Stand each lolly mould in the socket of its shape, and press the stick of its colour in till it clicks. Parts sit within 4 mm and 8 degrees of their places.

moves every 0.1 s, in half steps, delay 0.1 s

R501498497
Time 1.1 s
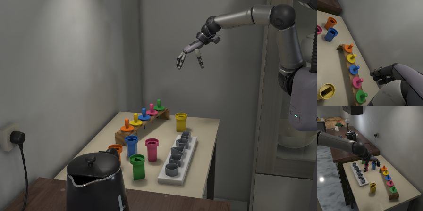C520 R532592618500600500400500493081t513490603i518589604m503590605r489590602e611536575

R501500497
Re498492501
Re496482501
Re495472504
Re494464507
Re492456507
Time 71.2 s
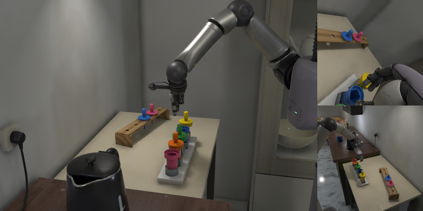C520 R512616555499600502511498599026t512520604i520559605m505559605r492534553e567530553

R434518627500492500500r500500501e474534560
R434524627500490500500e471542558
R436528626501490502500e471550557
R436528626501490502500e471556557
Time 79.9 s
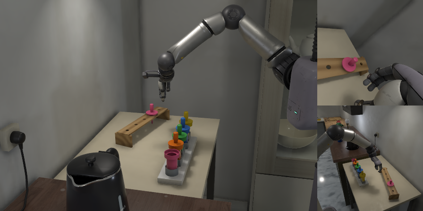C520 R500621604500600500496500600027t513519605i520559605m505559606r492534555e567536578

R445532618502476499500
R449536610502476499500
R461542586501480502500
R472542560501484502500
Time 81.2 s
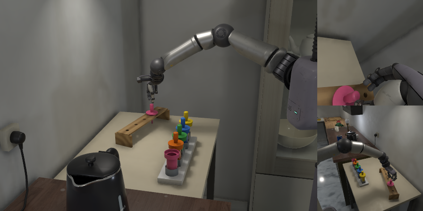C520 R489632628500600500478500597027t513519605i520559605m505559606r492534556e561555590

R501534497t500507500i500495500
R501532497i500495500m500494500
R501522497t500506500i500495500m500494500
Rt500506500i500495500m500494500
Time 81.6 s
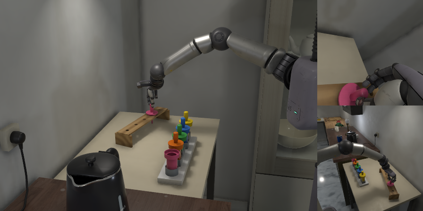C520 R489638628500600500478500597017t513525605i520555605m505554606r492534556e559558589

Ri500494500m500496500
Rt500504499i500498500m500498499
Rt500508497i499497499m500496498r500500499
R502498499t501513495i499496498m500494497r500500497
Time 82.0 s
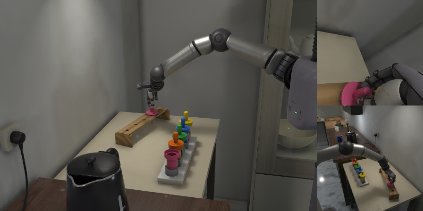C520 R489639628500600500478500597012t513527606i521552606m505551606r492534555e559559589

R502476499500496500500t501514495i499495498
R502450499500492500500
R501420497500488500500t501512496i499494498m500493497r500500498
R503404492500486500500r500500498e533444507
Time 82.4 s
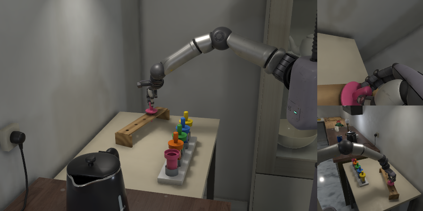C520 R488636628500600500475500597010t513529605i521552606m505551606r492534553e560557590

R509406469500484500500e533434498
R513416439500484500500r500500498
R519434405500482500500
R524448379500480500500
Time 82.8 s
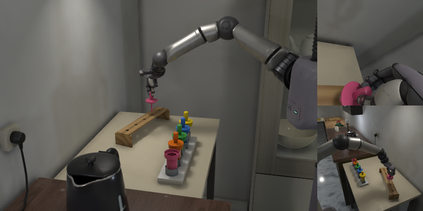C520 R489622623500600500467500594010t513528605i521551605m505551606r492534550e565547590

R526460363500478500500r500501498
R527468356500478500500
R528476352500478500500e519446445
R530480351500478500500e515452440
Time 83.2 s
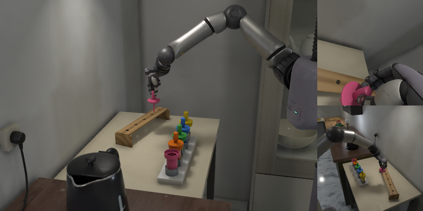C520 R493616602500600500456500590010t513528605i521551605m505551606r492535548e570536584

R529484349499478498500r500501499
R530486351499478498500
R530490351499478498500
R529490349500478500500
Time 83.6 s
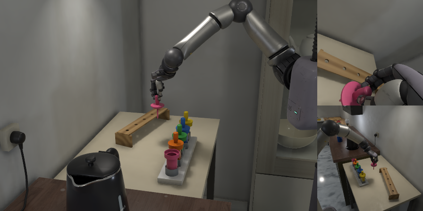C520 R497614579500600500446500584010t513528605i521551605m505551606r492536547e572529575

R529492349500478500500e504478434
R529494349500478500500e503482430
R529494349500476500500e503486430
R529496349500476500500e501492431
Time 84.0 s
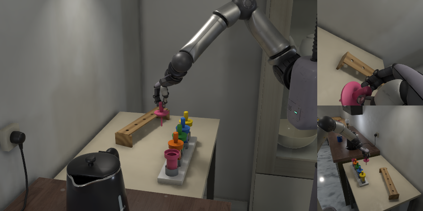C520 R501612555500600500436500577010t513528605i521551605m505551606r492536547e573526565

R529498349499478498500e499496432
R530500351499478498500e496502431
R529502354499478498500e496506429
R527508361500478500500
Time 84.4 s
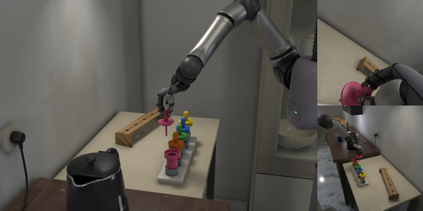C520 R505612532500600500427500569010t513528605i521551605m505551606r492536547e573525554

R522514382498482501500
R518520409498486501500
R511516446t502512496i498494498
R506508472
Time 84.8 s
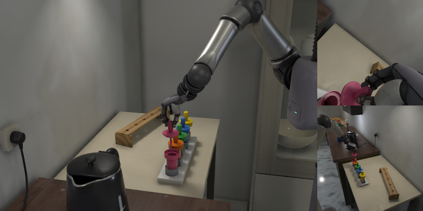C520 R508615514500600500421500561010t513528605i521551605m505551606r492536547e572526544

hold
Rt501509498i499496499m500495498
R502500499
hold
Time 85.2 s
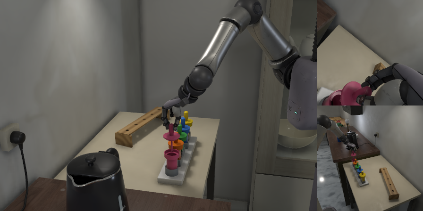C520 R509615512500600500420500560011t514528605i520552606m505551606r492536547e571527542

hold
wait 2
R501500502
hold
hold
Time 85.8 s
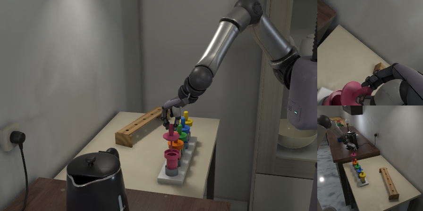C520 R509615512500600500420500560011t514528605i520552606m506551606r492536547e571527542

hold
Rt499509497
hold
hold
R502510499
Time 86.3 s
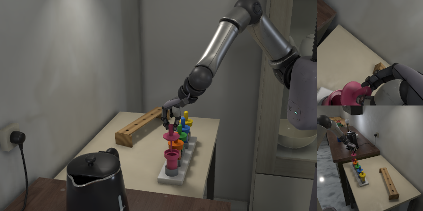C520 R509616512500600500420500560011t514528605i520552606m506551606r492536547e571527542

R504522499502500499500
R504532499
R504534499
R502536499
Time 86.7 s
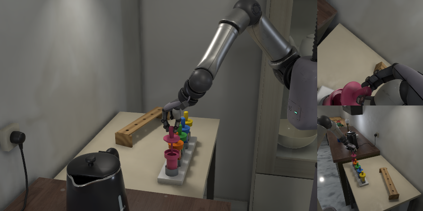C520 R509618512500600500420500560011t513528605i520552606m506551606r492536547e570528541

R502536499
R502538499
R502538499
R502536499
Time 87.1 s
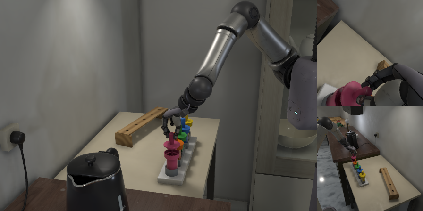C520 R509624512501600501420500560011t513528605i520552606m506551606r492536547e568531539

R502534499e494514479
R502532499e494514479
R501528497e495514481
R501520497e494510490
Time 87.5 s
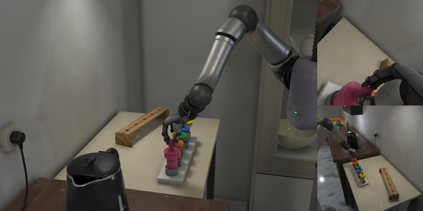C520 R509630512501600501420500560011t513528605i520552606m506551605r492536547e567533536

Rt499510497i500495498e495508493
Rt500511496
Rt500513496i499494498m499494498
hold
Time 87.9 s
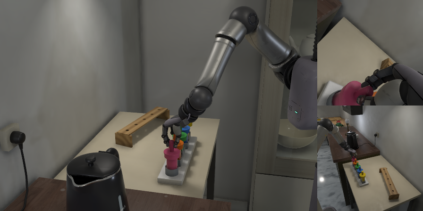C520 R509631512500600501420500561010t513528605i520551605m506551605r492536547e566534535

hold
R502504499t500506498i500497499m500497499
R502498499t501500500i501500500m501500500
R502496499t500498500i500501500m501501500
R502490499t500497500i500503500m500503500
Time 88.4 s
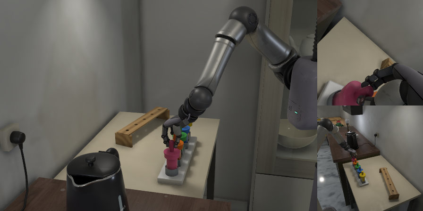C520 R509631512500600501420500561012t513527605i521552605m505551605r492536547e566534535

R502474499t500497500i500504500m500504500
R502452499t500493500i500507500m500507500r500499502
R507424502i499505500r500499504
R517404506t500497500i499502500m500503500r500498505
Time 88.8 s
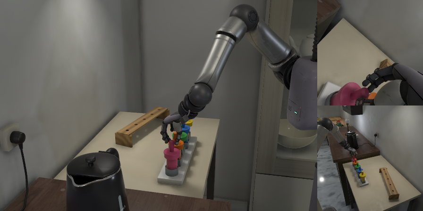C520 R509627512500600501420500560023t513522605i521558605m505557605r492535548e567533536

R537400513t500491500i499508500m500509500r500499505
R556410521t500491500i500509500m500509500r500499504
R563432523r500500503
R557454520e554460528
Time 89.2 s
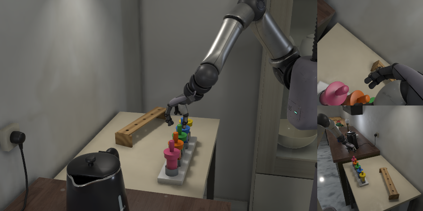C520 R514613514500600500420500560040t512513605i520566605m505566605r492533554e574525543

R540474514e536476516
hold
hold
hold
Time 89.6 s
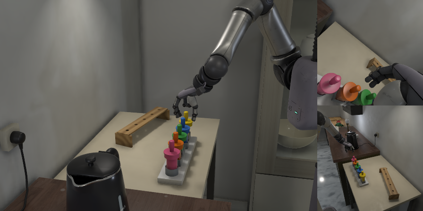C520 R521608517500600501420500560044t512511605i520568605m505568605r492534555e581520547

hold
hold
hold
hold
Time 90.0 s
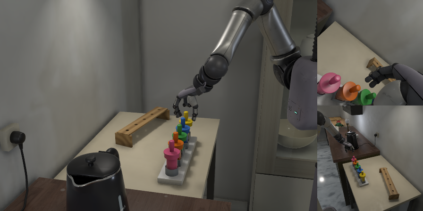C520 R521608517500600501420500560044t512511605i520568605m505568605r492534555e581519547

hold
hold
hold
hold
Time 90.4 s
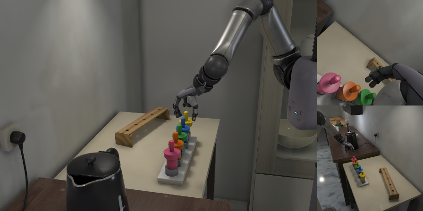C520 R521608517500600501420500560044t512511605i520568605m505568605r492534555e581519547

done
